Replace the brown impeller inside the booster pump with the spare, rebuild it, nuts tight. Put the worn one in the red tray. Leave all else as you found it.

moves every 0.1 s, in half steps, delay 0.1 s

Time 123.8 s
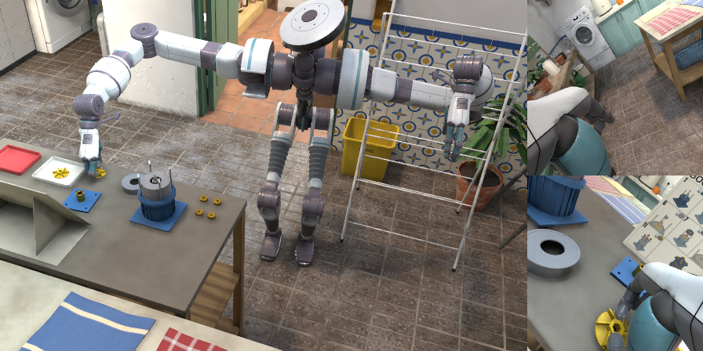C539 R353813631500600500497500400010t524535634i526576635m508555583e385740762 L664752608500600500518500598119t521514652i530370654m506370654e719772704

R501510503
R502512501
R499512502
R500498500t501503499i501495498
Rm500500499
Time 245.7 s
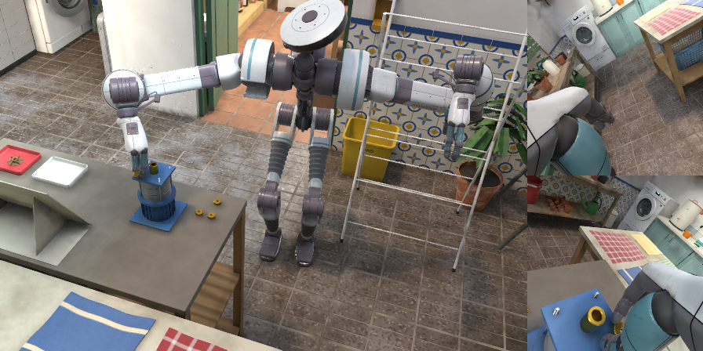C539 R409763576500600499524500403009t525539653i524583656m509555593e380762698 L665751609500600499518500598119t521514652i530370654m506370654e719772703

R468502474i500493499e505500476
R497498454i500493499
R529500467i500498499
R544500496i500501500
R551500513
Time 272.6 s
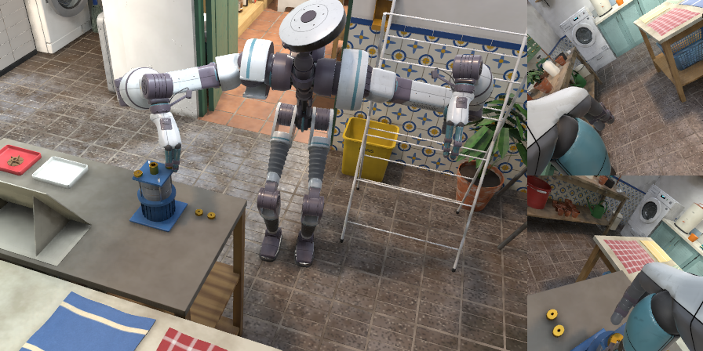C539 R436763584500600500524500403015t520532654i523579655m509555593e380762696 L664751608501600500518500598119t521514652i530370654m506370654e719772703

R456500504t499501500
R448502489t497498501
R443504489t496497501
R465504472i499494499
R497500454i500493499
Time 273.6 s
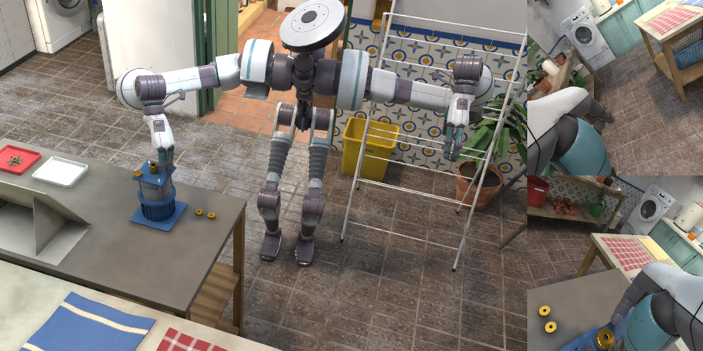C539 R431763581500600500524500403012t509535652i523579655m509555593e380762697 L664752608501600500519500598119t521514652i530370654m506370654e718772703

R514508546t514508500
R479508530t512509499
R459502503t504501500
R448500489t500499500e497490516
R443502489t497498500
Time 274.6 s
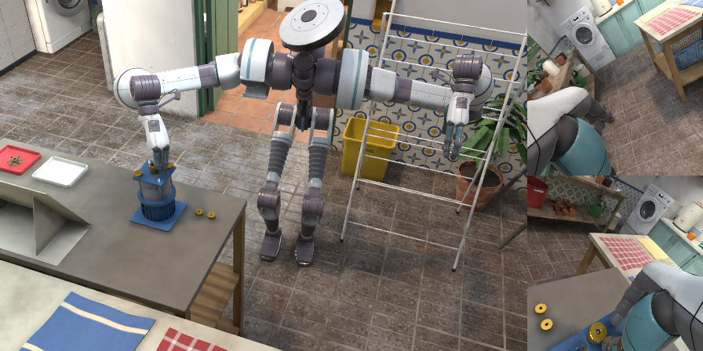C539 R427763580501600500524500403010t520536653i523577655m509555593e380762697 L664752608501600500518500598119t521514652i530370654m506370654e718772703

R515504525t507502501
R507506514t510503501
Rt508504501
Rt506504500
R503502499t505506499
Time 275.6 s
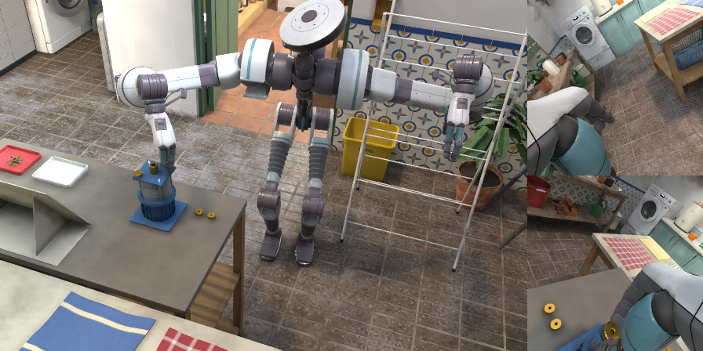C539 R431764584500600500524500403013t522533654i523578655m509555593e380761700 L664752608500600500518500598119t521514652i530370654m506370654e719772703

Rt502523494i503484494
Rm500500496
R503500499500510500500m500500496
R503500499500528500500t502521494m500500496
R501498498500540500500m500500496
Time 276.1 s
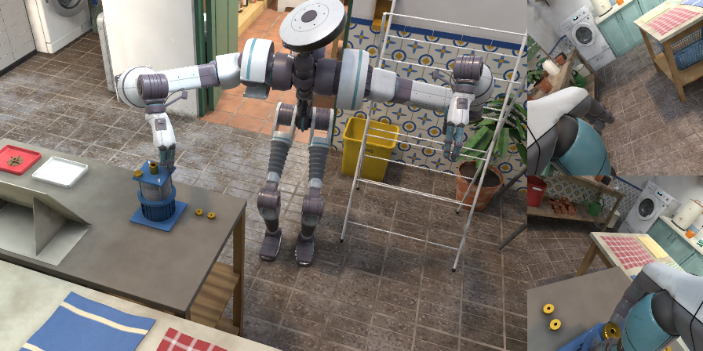C539 R431764584500600500519500402011t522535654i524577654m509554587e380761700 L664752608500600500518500598119t521514652i530370654m506370654e719772703

R501498498499546502500
R501498498499538502500t505521494m500500496
R501498498499522502500
Rt508521494m500500496
hold
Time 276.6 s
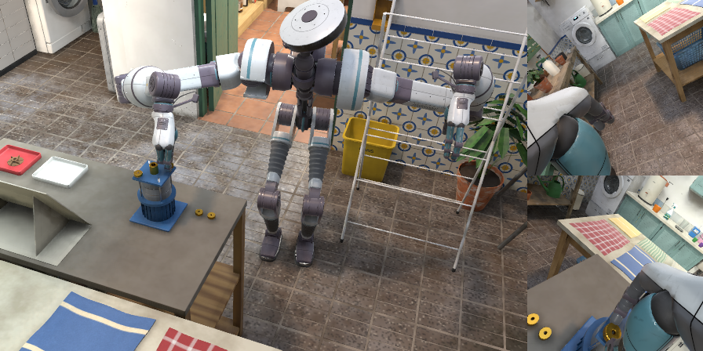C539 R431764584500600500491500400010t518535653i525576654m509554581e380761698 L664752608500600500518500598119t521514652i530370654m506370654e719772703

Rt510521494m500501498
Rt508516496i501489497
Rt502505499i500496499m500500501
Rt499500500i500501500
Rt500499500
Ri500501500
Rt501500500i500501500
R500500500t501498500i500503500
Rt502495499i499507500m500499504
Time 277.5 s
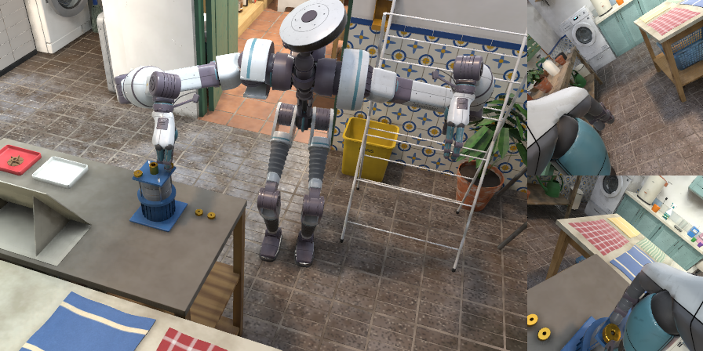C539 R431764584499600500491500400014t517532654i524578655m509555580e380761698 L664752608500600500518500598119t521514652i530370654m506370654e719772703

Rt503493499i498508500m500500507
Rt503496500i498507500m500500508
Rt502499500m500500508
hold
R501500498
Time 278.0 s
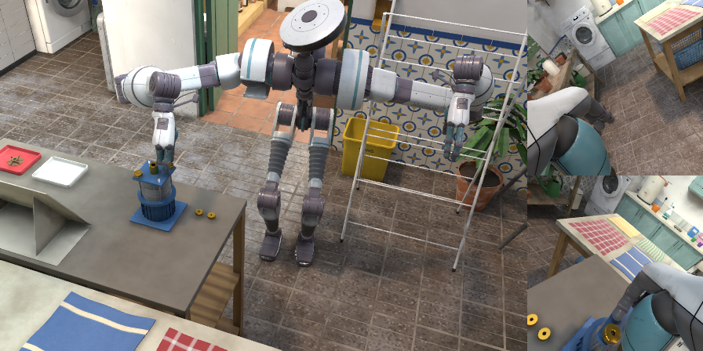C539 R431764584499600500491500400024t520527653i522588655m509554590e380761698 L664752608500600500518500598119t521514652i530370654m506370654e719772703

Rt501501500m499501502
hold
hold
R500482500
R503464499
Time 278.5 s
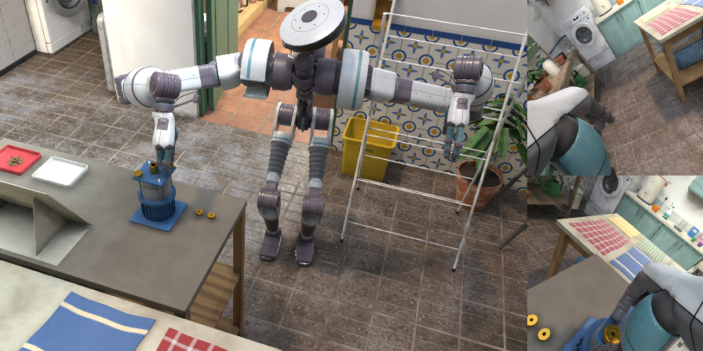C539 R431764584499600500491500400023t521528653i522588655m508555592e380761698 L664752608500600500518500598119t521514652i530370654m506370654e719772703

R515460496500504500500
R532474493500508500500e508496460
R553500487500510500500
R568526483500512500500
R572560483500512500500
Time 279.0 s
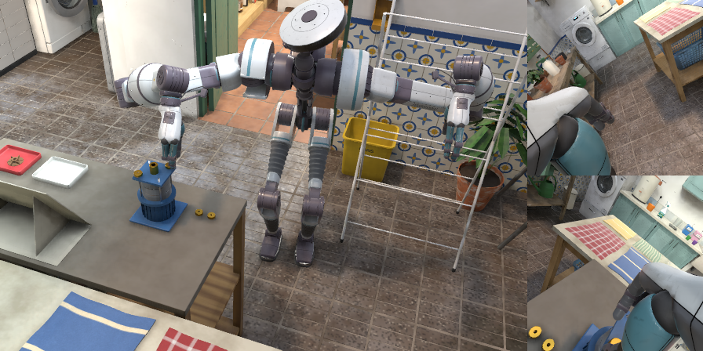C539 R438758582500600500486500401023t521528653i522588655m508555593e382760690 L664752608501600500518500598119t521514652i530370654m506370654e719772703

R565582484500512500500
R550598488500508500500
R537604493500506500500e509536500
R526606497500506500500e502534514
R519602498e503534517
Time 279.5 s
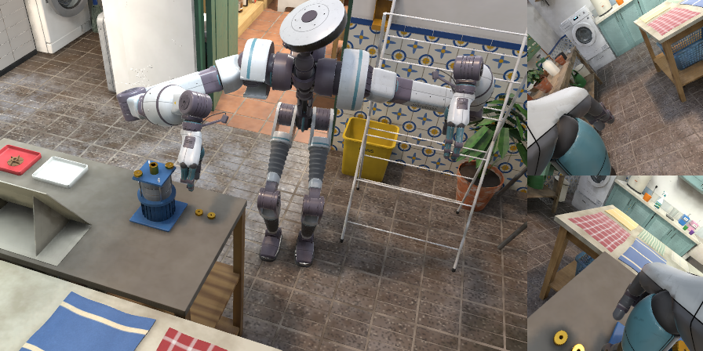C539 R451780579499600500477500403023t521528653i522588655m508555593e385769683 L664752608500600500518500598119t521514652i530370654m506370654e719772703

R510588498e502530519
R505572498498502499500e500522520
R500552500
R502536501
R500516500
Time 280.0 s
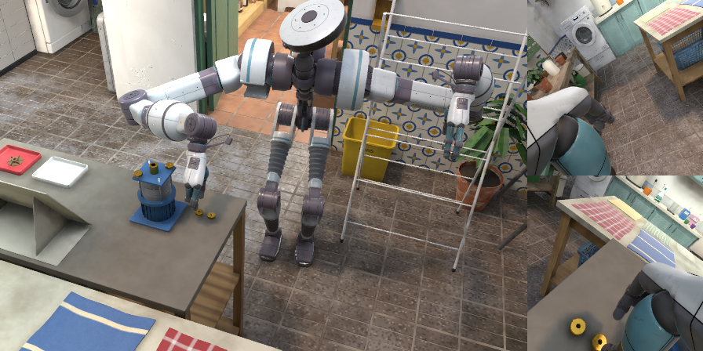C539 R453799579500600500475500403023t521528653i522588655m508555593e386776687 L664752608500600500518500598119t521514652i530370654m506370654e719772703

R500506500
hold
hold
R499514502t500501500i500499500
R500530504t500506499i500495499m500500499
R500542504t500502500i500499500m501500500
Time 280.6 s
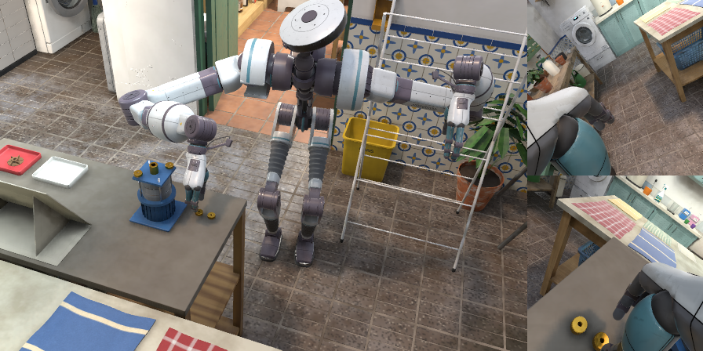C539 R453801579500600500475499403023t521528653i522588655m508555593e386777688 L664752608500600500518500598119t521514652i530370654m506370654e719772703

R499542502t500506499i500494499m500500498
R500536500t500497501i500502501m500500501
R500526500
hold
R500504500
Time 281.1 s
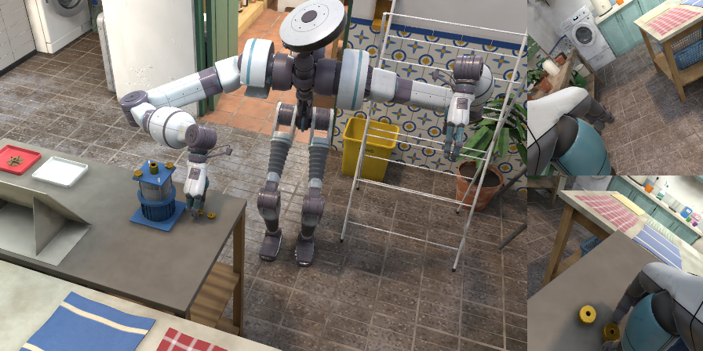C539 R453810579500600500475500403020t521530653i523586655m508554592e386779691 L664752608500600500518500598119t521514652i530370654m506370654e719772703

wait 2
Rt500505500i500495500
Rt500506500i500494500
Rt500506500i500494500
Rt500505500i501493500
Rt500505500i501494500
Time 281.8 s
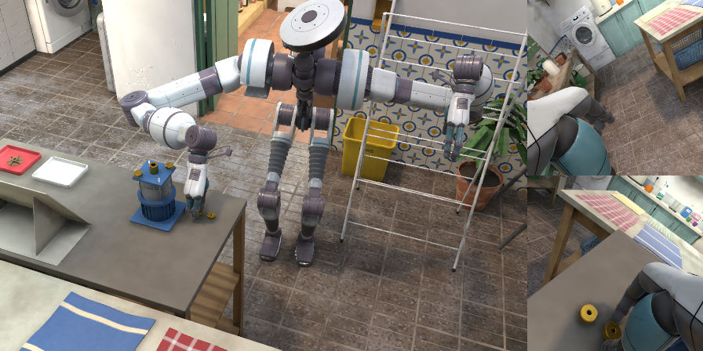C539 R453811579500600500475500403014t521534654i523582655m508554593e386780691 L664752608500600500518500598119t521514652i530370654m506370654e719772703

Rt500500499i501496500
Rt501505498i501494498m500500499
Rt501511497i502489496m500500496
Rt501516496i502486495
Rm500500496
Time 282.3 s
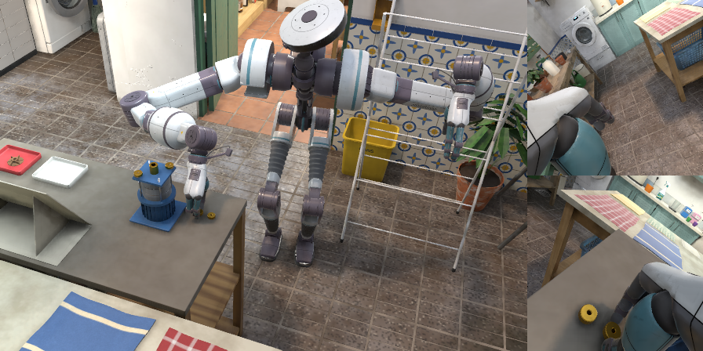C539 R453811579500600500475500403011t522535653i524578655m508555592e386780691 L664752608500600500518500598119t521514652i530370654m506370654e719772703

R500498500m500500496
R500496500m500500496
R500482500t502514496m500500496
R500464500
R500438500m500500496e499478484
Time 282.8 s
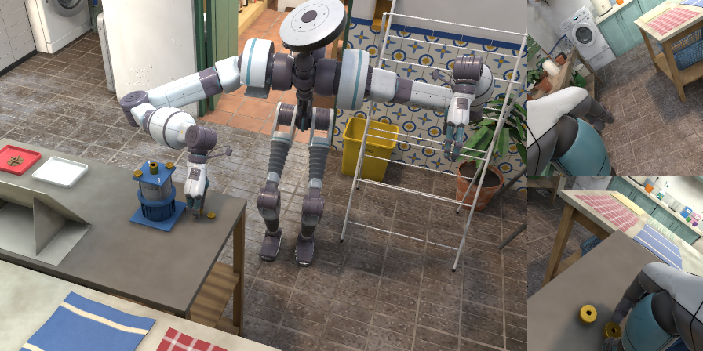C539 R453810579500600500475500403010t521536653i524578654m509555585e386779691 L664752608500600500518500598119t521514652i530370654m506370654e719772703

R498414499502498501500e498470477
R493394497m500500496e498464472
R489390495500496500500
R482390491m500501498
R477392489500496500500
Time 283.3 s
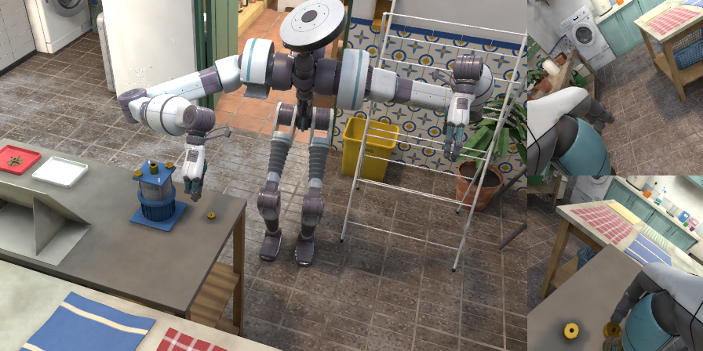C539 R452788579500600500477499403010t521537653i524578655m509555580e385772685 L664752608500600500518500598119t521514652i530370654m506370654e719772703

R469394485502496501500
R459398483502494501500
R449404478500492500500e500462482
R438412473500492500500e500464487
R428430470500492500500e500472491
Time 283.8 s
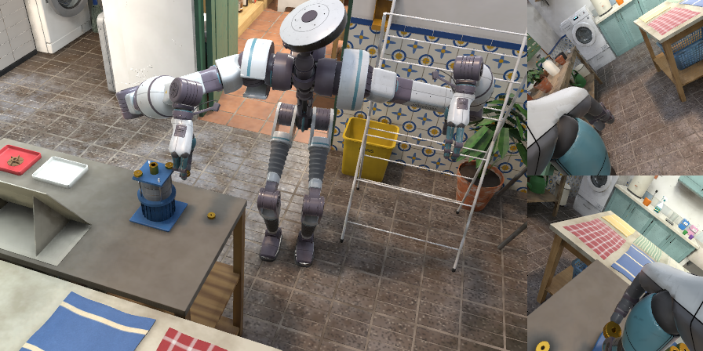C539 R444762575500600500481500402010t521537653i524578655m509556579e386764679 L664752608500600500518500598119t521514652i530370654m506370654e719772703

R423452466500490500500e499482497
R429482468500490500500
R441502474500490500500
R461520484
R481526493
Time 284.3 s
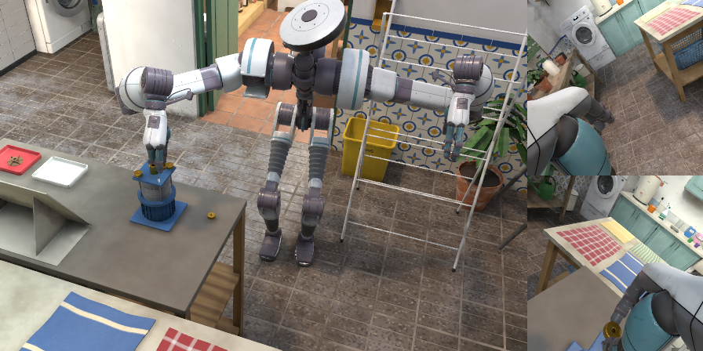C539 R426752568500600501490501401010t521537653i524578655m509556579e386760678 L664752608500600500518500598119t521514652i530370654m506370654e719772704

R496522498497498501500
R502512501
hold
hold
hold
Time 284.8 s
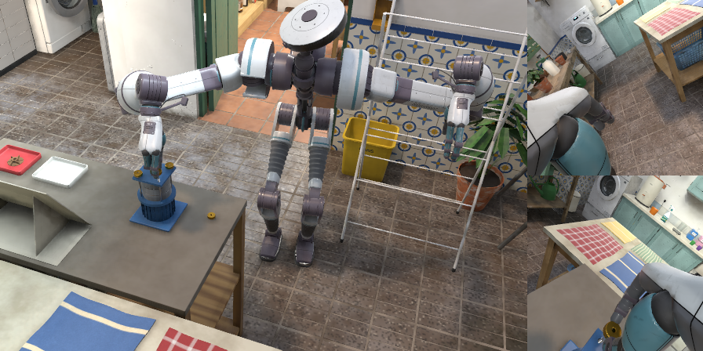C539 R424757567500600500492500400010t521537653i524578655m509556579e385762681 L664752608500600500518500598119t521514652i530370654m506370654e719772704

R500502500
R499506502
R501510503t503514497
R501512503
R501512503
R501512503
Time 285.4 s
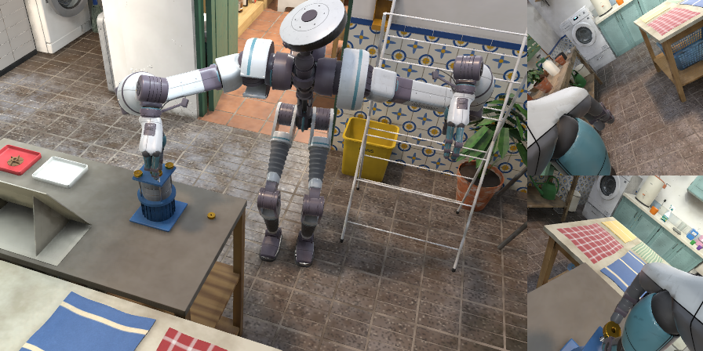C539 R424758567500600500492500400010t523536653i524578655m509556579e385762682 L664752608500600500518500598119t521514652i530370654m506370654e719772704

R500512504
R501512503
R499512502
R500512500
R500510500
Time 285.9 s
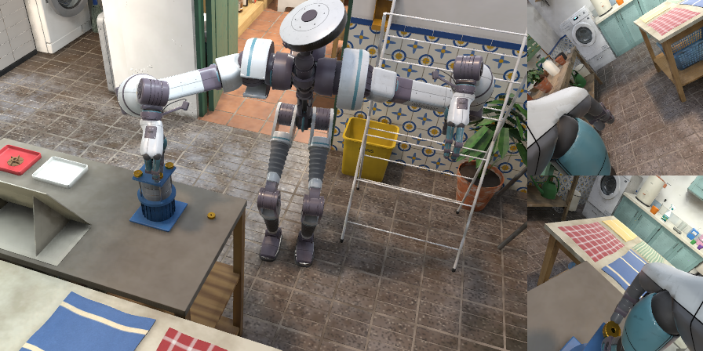C539 R424761568500600500492500400010t523536653i524578655m509556579e384763684 L664752608500600500518500598119t521514652i530370654m506370654e719772704

R500510500
R500510500
R500510500
hold
R500500500
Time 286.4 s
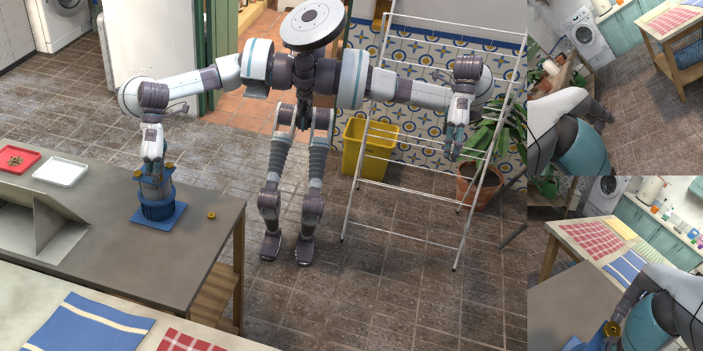C539 R424764568500600499491499400010t523537653i524579655m509556579e384764685 L664752608500600500518500598119t521514652i530370654m506370654e719772704

hold
hold
Rt500513496
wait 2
R500500500500536500500
R500500500500572500500
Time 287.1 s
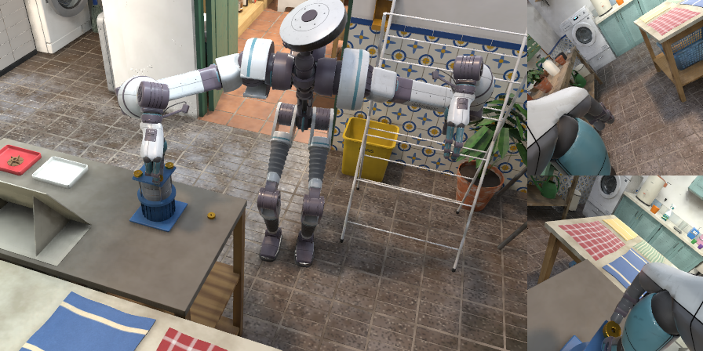C539 R424764568500600500491500400010t523537653i524579655m509556579e384764685 L664752608500600500518500598119t521514652i530370654m506370654e719772704

R502502501502590501500
R500502500502586501500
R500500500501558503500
hold
hold
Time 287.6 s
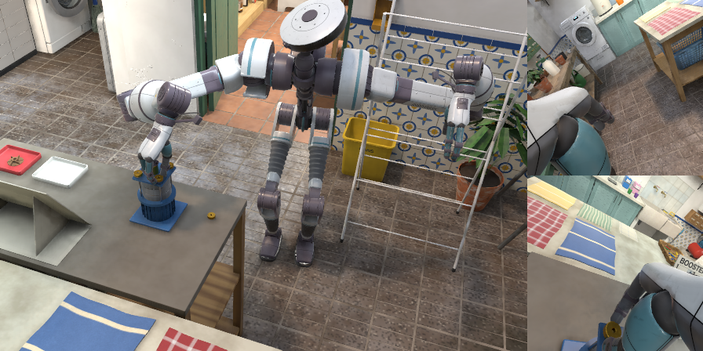C539 R424764568501600500435500424011t521536653i524578654m509556579e388765674 L664752608500600500518500598119t521514652i530370654m506370654e719772704

hold
R500500500500500500500
R504500502t501507499i500494499e499492502
R510500507t501500500i500499500e495484506
R508498521t501500500i500499500e488476521
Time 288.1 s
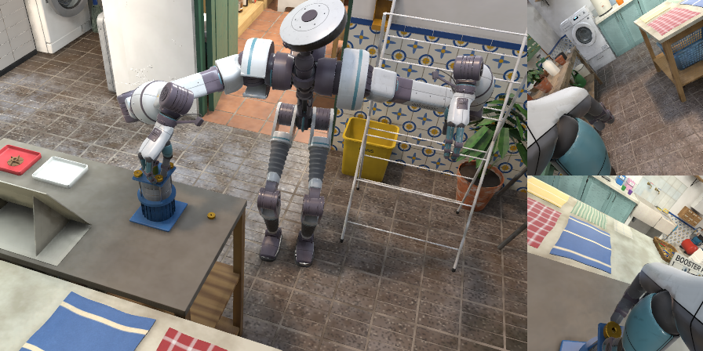C539 R425764568500600500434500425011t521536653i523579655m509556579e388765673 L664752608500600500518500598119t521514652i530370654m506370654e719772704

R495500538t500499500e480476542
R476500526e484482539
R459500489e493490514
R471500459i501494498e507500481
R506502459i500499500m500500502
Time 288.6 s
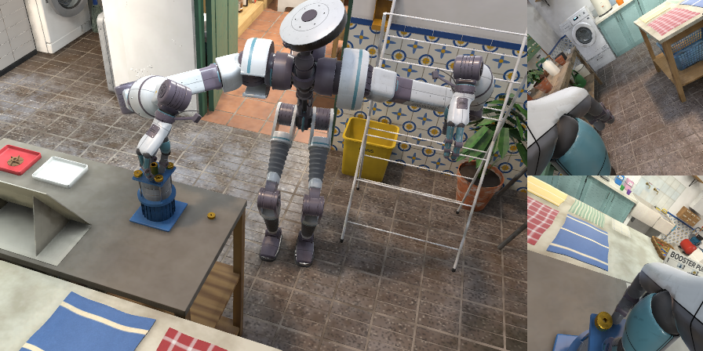C539 R421763571500600500434499425011t521536653i523579655m509556579e385760679 L664751608500600499518500598119t521514652i530370654m506370654e719772704

R537502464i500501500m500501505
R541500460t506503500
R541502473t511507500i500501500m500500502
R548504507t513513499m500499502e506496487
R529504536t507512498e486480524
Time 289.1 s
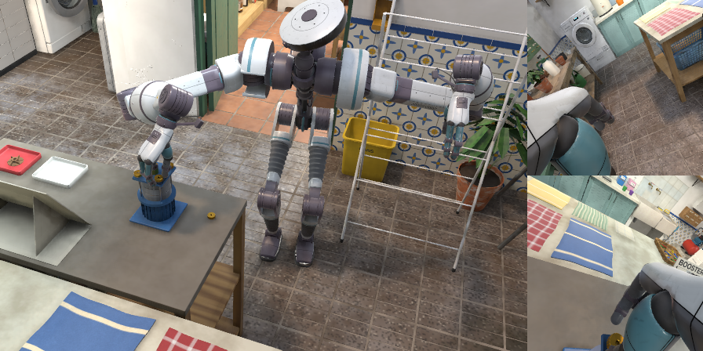C539 R426763563500600500434500425019t519529654i524579654m509556583e389761669 L664751609501600499518500598119t521514652i530370654m506370654e719772704

R494498541t500502500i500501500m500500503e477472544
R464498538t497498500e479480550
R461498541i499499500m500500503e478488556
R458500529i499493499m500499505
R453500491i500489498
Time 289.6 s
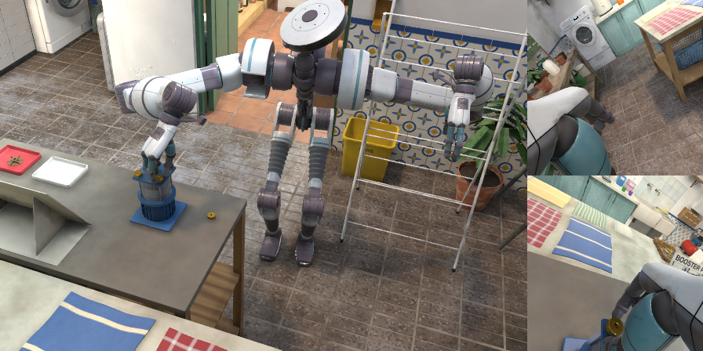C539 R425764570500600500434499425015t522537653i523589656m509556587e385757678 L664752608500600500518500598119t521514652i530370654m506370654e719772704

R471498459m500500502
R509502458t499500501i500499500m500500502
R537502464i500502501
R541500460t506503501
R540502472t510507500i500501500
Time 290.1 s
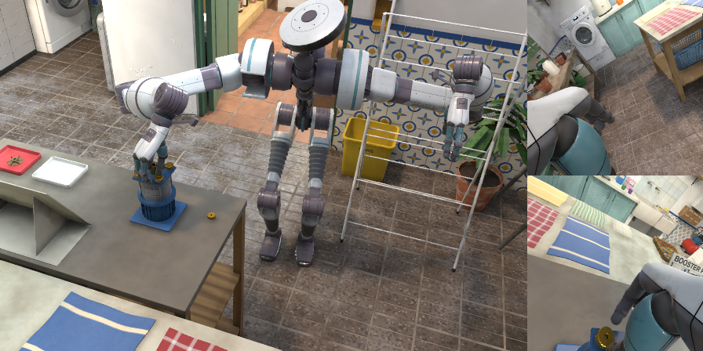C539 R422763566500600500434500425017t513530653i523580655m509555591e386758675 L664752608501600500519500598119t521514652i530370654m506370654e718772703

R548506507t512512499
R529506536t506510498e491496518
R494500541t500502499
R464496538t498499500m500500501
R461500541t497497501
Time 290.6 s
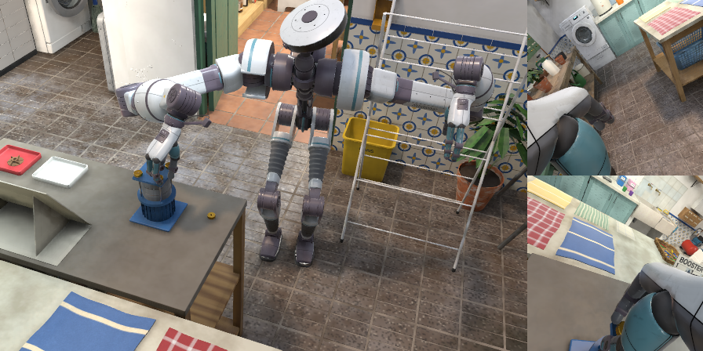C539 R429764567499600499434499425010t524538653i524582655m509555592e387758673 L664752608500600500518500598119t521514652i530370654m506370654e719772703

R458500527i499492499
R454498489t499499500i500489498
R471498459
R508502460i500499500
R537502464i500502501
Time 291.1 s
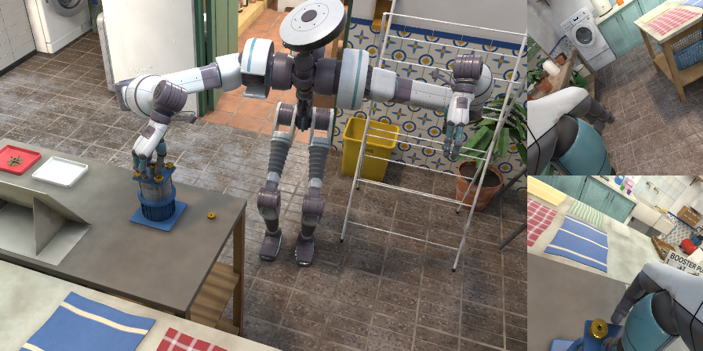C539 R419763569500600500434500425011t522535653i523579654m509555593e385758679 L664751609500600499518500598119t521514652i530370654m506370654e719772703

R539500459e522502449
R542502471t510507500i500501500e516498461
R547504509t511513499
R528506538t506511499
R492496540t500502500
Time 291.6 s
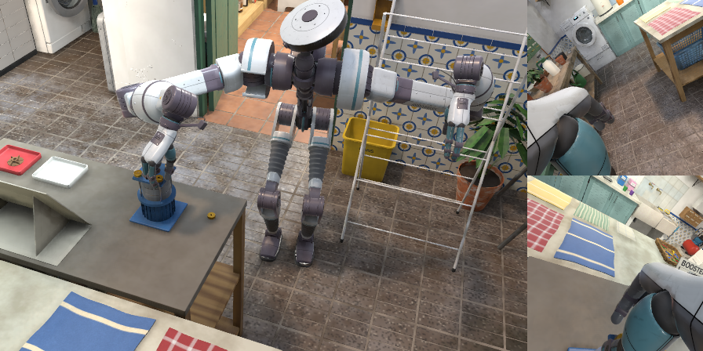C539 R429764563500600500434500425013t523535654i523580655m509555593e388758670 L664752608500600500518500598119t521514652i530370654m506370654e719772704

R465496536t498499500
R461500541t497497500
R460502528i499493499
R454500489i500490498
R471498459
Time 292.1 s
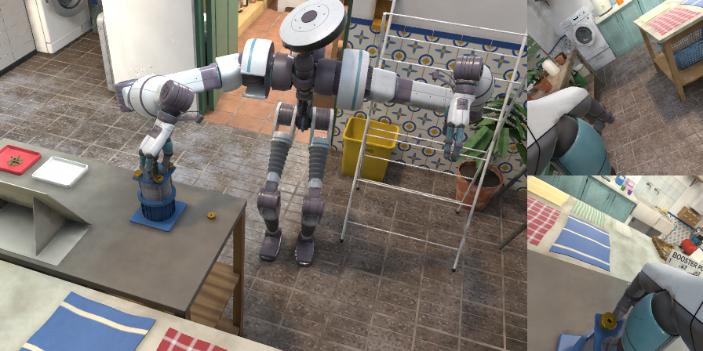C539 R423764572500600500434499425013t522536653i523584656m509555593e384758681 L664752608500600500519500598119t521514652i530370654m506370654e718772703

R506502459i500499500
R537502464i500501500e516498457
R541500460
R542502471t510507500i500501500
R548506507t511512499
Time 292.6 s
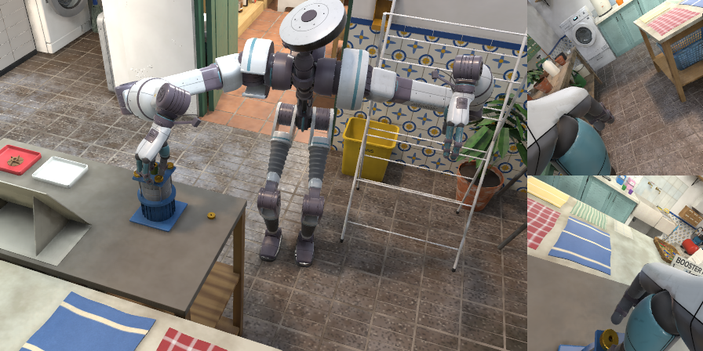C539 R424763565500600500434500425021t514526654i523580655m509555593e387758673 L664751609501600499519500598119t521514652i530370654m506370654e718772703

R529506536t506510499
R491498542t500502500
R464496538t498499500
R461500541
R461500526t498498500i499492499
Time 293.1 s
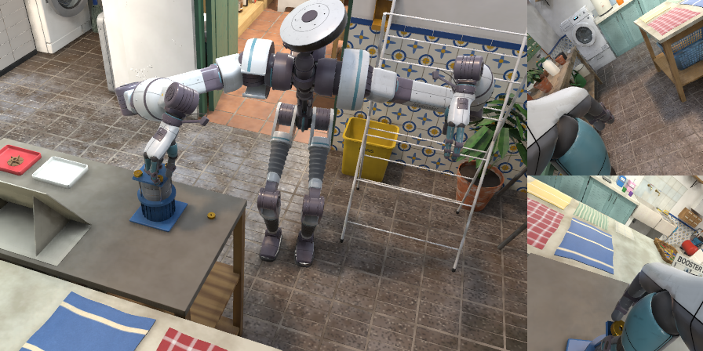C539 R427763569500600499434499425013t523537653i523587656m509555593e386758675 L664752608500600500518500598119t521514652i530370654m506370654e719772704

R454498489t499499500i500490498
R471498459i500494499
R508502460i500499500e512498466
R537504464i500501500
R541502460
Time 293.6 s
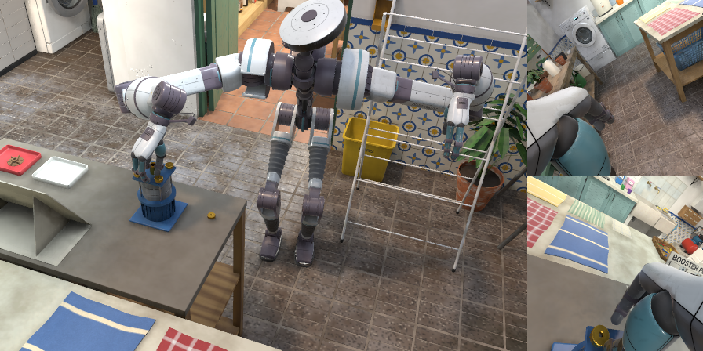C539 R420763567500600500434500425013t516534653i523579655m509555593e386758677 L664752608501600500518500598119t521514652i530370654m506370654e719772703

R542504471t510505500i500501500
R548506507t512511499
R540506532t507509499
R521498530t500502500
R507498514t498499500
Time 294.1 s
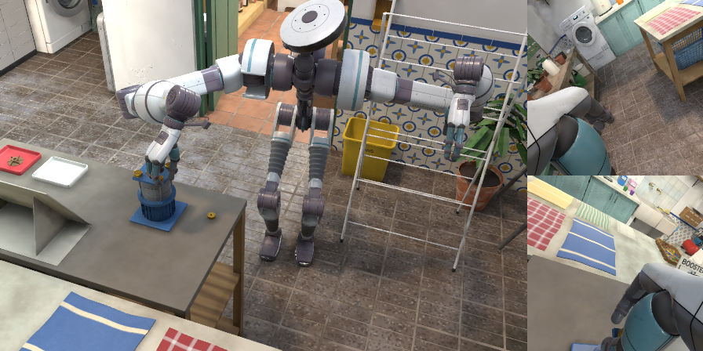C539 R431764565500600500434500425010t524537653i523580655m509555593e388759671 L664752607500600500518500598119t521514652i530370654m506370654e719772703

Rt497498500
hold
hold
hold
R479498508
